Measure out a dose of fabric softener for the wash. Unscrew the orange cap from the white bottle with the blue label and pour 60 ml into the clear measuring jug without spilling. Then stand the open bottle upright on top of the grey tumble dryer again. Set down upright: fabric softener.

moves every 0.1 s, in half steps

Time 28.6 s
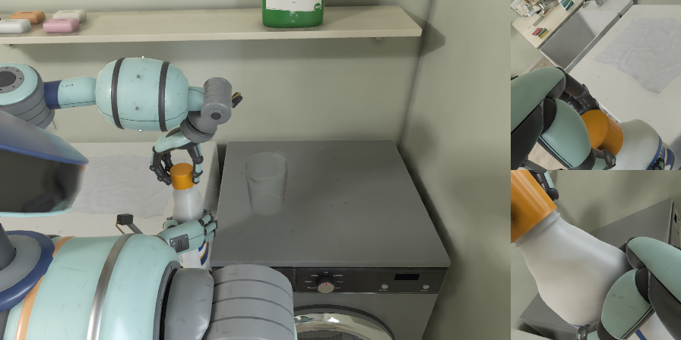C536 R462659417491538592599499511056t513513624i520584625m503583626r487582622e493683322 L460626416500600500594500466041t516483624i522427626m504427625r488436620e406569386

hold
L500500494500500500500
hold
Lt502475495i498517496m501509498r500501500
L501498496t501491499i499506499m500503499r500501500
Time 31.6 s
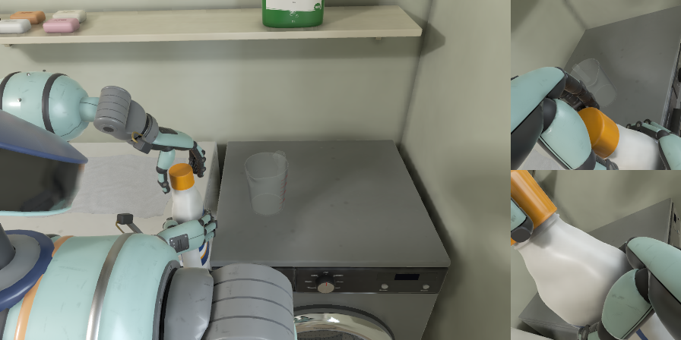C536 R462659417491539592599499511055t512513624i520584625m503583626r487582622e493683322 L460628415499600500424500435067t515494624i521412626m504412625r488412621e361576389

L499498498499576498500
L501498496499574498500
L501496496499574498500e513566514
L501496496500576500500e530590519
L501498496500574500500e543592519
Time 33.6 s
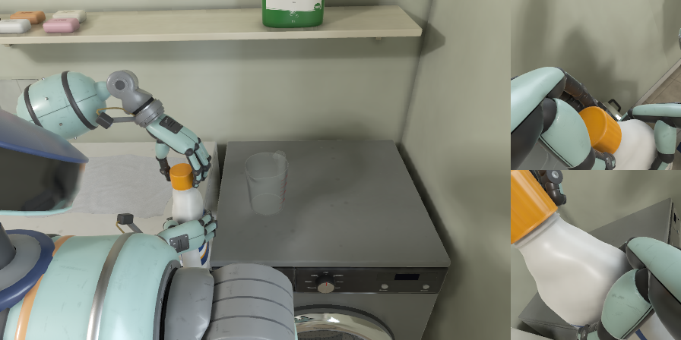C536 R462659417491539592599499511056t513513624i520584625m503583626r487582622e493682322 L460628415500600500404500527045t515485625i521424626m504426625r488427621e366598393

Li500503500m500499500r500505500
Lt501487498i500506499m500502499r500502500
Lt502473494i499512497m500505498r500501500
Lt503465490i499518495m500510497
Lt503468491
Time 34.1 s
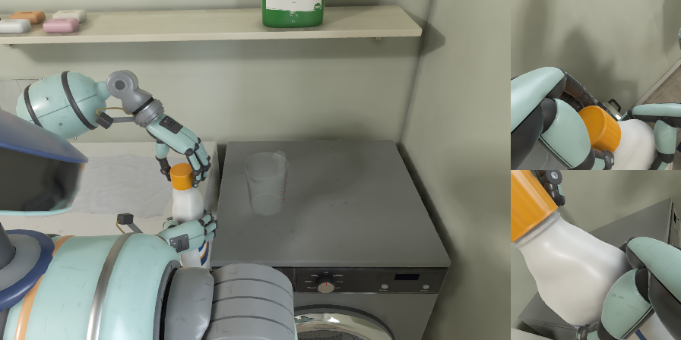C536 R462659417491539592599499511056t513513624i520584625m503583626r487582622e493682322 L460628415500600500404500527042t515482624i521424625m504426625r488431621e366598393

Lt503468491i500521495m501512497r500502500
hold
Li499521495r500501500
Rt503532493r500495499 L501498496502490499500
L501498496502472499500
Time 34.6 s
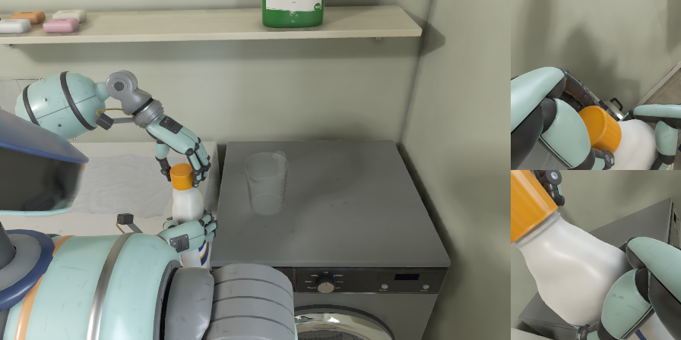C536 R462659417491539592599499511056t513513624i520584625m503583626r487582622e493682322 L460628416500600500403500522042t515482624i521425625m504426625r488432621e365598393

L498498494500452500500
L498498494500434500500e472476493
L500498494501424502500
L500498494501420502500
L501498496500420500500e502486499
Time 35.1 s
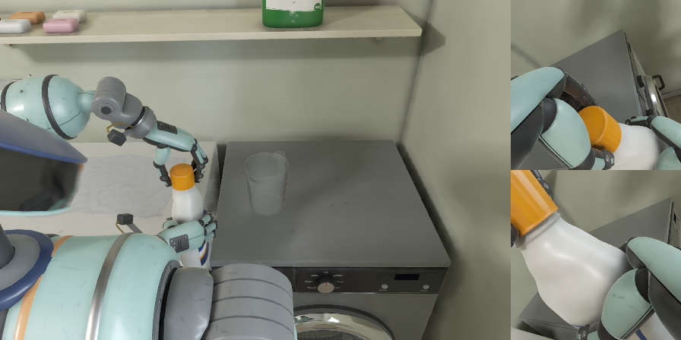C536 R462659417491539592599499511056t513513624i520584625m503583626r487582622e493682322 L460628415499600500408499461042t515482624i521425625m504426625r488432621e358590390

L501500496500418500500
L502500495500416500500
L501498496500412500500
L502498493500406500500
L502500493500398500500
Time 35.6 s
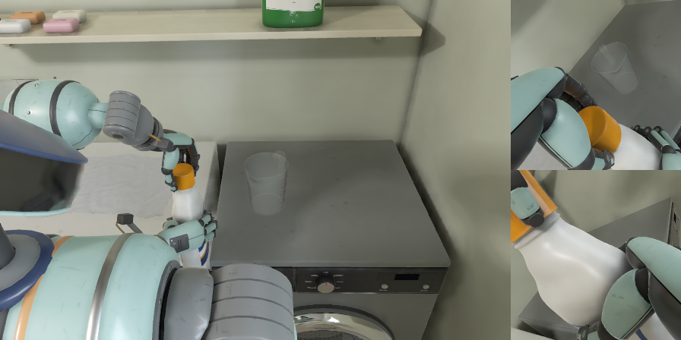C536 R462659417491539592599499511056t513513624i520584625m503583626r487582622e493683322 L460628416500600500463500407042t515482624i521425625m504426625r488432621e367583392

L502500493501394502500e592482508
L502500493501388502500e606464499
L502500493501388502500e607436484
L500500494501388502500e603434474
L500498494501392502500
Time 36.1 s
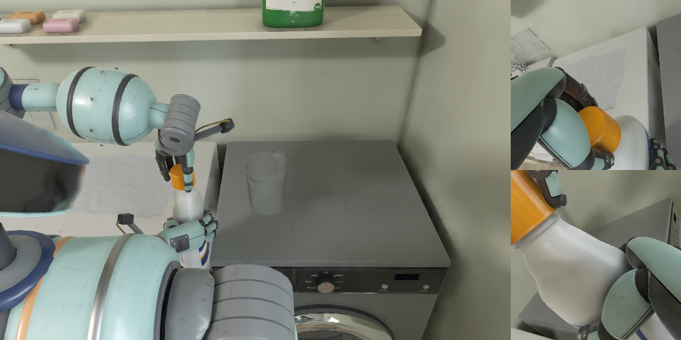C536 R462659417491539592599499511056t513513624i520584625m503583626r487582622e493683322 L460628416500600501558501418042t515482624i521425625m504426625r488432621e392569389

L500498494498396501500e583512490
L501500496498412501500
L501500496498432501500e546516492
Rt502532493 L500496494498460501500
L499490492500484500500
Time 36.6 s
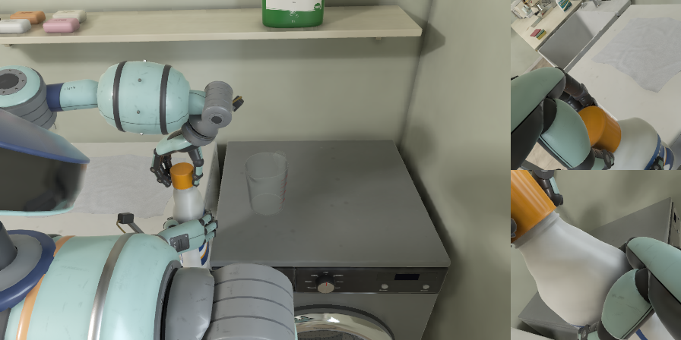C536 R462659418491539592599499511055t513513624i520584625m503583626r487582622e493683322 L460628416499600500594501466042t515482624i521425625m504426625r488432621e406570387

L499488492e508498497
L500488494e507494495
L501490496
hold
hold
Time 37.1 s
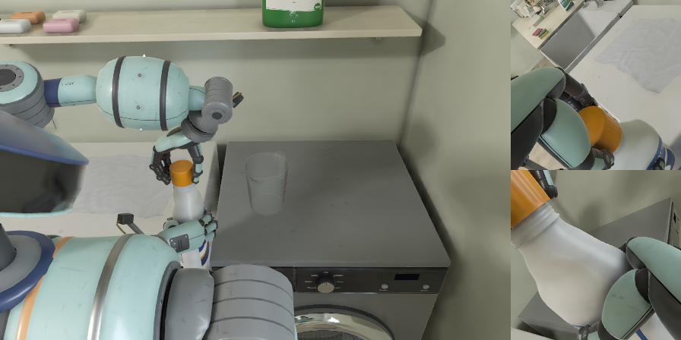C536 R462659417490539592599499511055t512513624i520584625m503583626r487582622e493683322 L460626416500600500594500466042t515482624i521425625m504426625r488432621e406568386

hold
L498490494
L498482494500502500500
L499470496500508500500
L497460499500516500500
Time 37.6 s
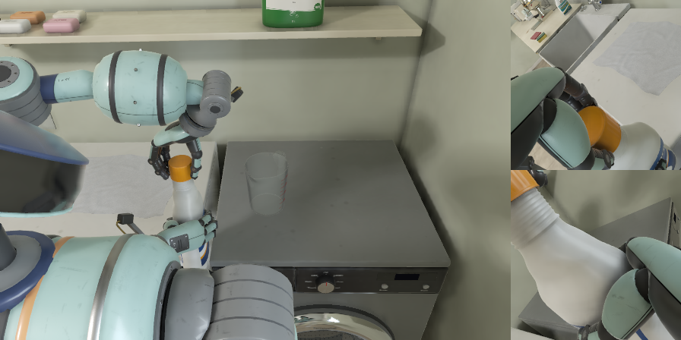C536 R462659417490539592599499511055t512513624i520584625m503583626r487582622e493683322 L460622416500600500593500462042t515482624i521425625m504426625r488432621e406566385

L486456509500524500500
L474460522500530500500
R503494497500496500500 L458478538500536500500e446492508
R508494497498492501500 L449502548499538498500e439488507
R517494500495488504500 L448530550499538498500e437496507
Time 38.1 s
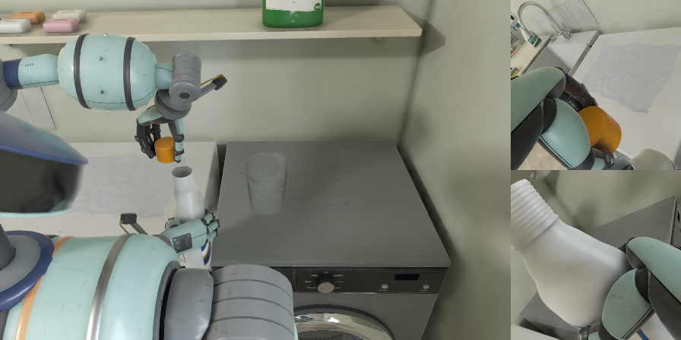C536 R463659418487539591599500514055t511513624i520584625m503583626r487582621e495683322 L451617425500600500577500437042t515482624i521425625m504426625r488432621e394560385

R524492502494482506500 L451550547500538500500e441518514
R533492503493476509500t504532493m501488497e562496519 L457572540500538500500
R540490505489472510500e577492520 L462586537502538499500e442566529
R545488508487468511500e578488517 L464592536502538499500e443570526
R543488508487466511500e578484511 L463592534500538500500e448566520
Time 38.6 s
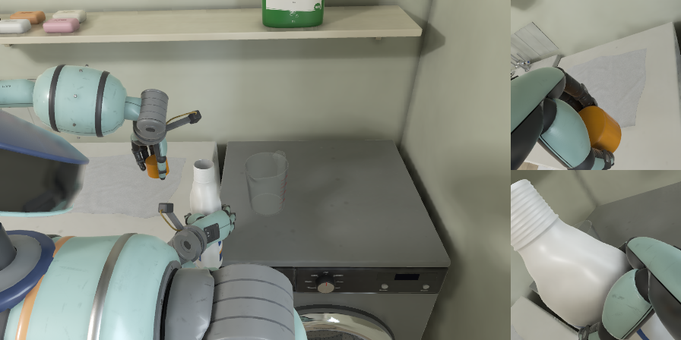C536 R471658420462545581592511537055t511513624i520584625m503583625r487583621e511682322 L440638437499600500551500414042t515482624i521425625m504426625r488432621e378568389

R542490506489466510500e582480511 L466592529499538498500e453564516
R544490506489468512500e583474513 L472592523501538497500e460564512
R545490508487468511500t505531493e586472516 L479596518502538499500e468566511
R546490509487466511500e586464516 L484600514500538500500e476568510
R544490510487466511500e586458516 L487602511499538498500e480570509
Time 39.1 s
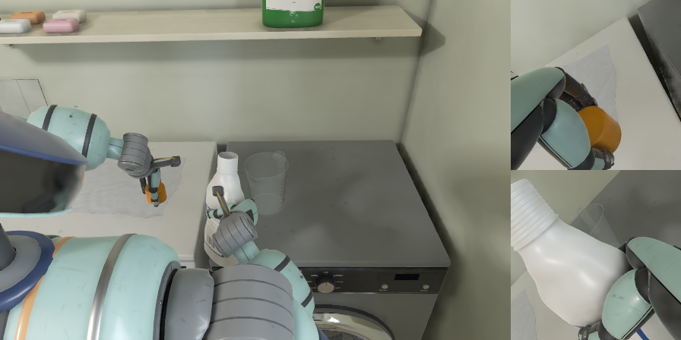C536 R481656423435547560575525561055t512513624i520584625m503583625r487583621e533675322 L434664443499600499518500402042t515482624i521425625m504426625r488432621e367582391

R544492510488466513500e583452513 L488602508501536497500e483572506
R544492510488466513500e577448515 L489596506501532497500e491570505
R546492509487466511500e572446517 L491588503502528499500e498566505
R544492510487468511500e562448521 L494572502502520499500e506556504
R544492510485466512500 L497560499500512500500e507550502
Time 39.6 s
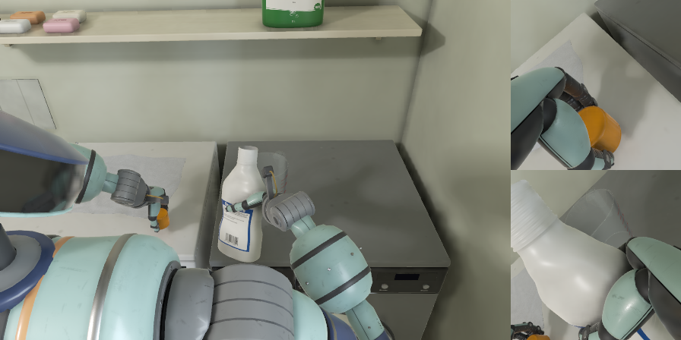C536 R491655425416544532550540577055t511513624i520584625m503583625r487583621e554662322 L432687445500600500493500400042t515482624i521425625m504426625r488432621e362596392

R543494513486466513500t506531493m501487497r501495500 L499542496499506498500e511538502
R541494513486468513500 L498528494
R536494517487468511500 L499510496502500499500
R528494520489468510500 L501506496
R519496519491474510500
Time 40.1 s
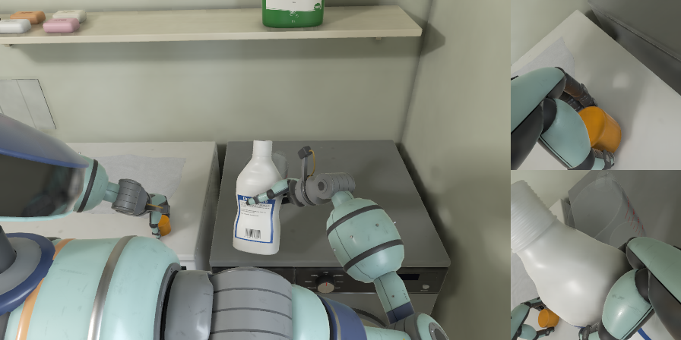C536 R500654429407536502522552583055t511514624i521584625m504584625r488584622e561652329 L432692445500600501491501400041t515482624i521425625m504427625r488432621e363601392

R510496518490480508500t508531494
R505498513493486505500
R503496508495492504500
R501498502496496501500
hold
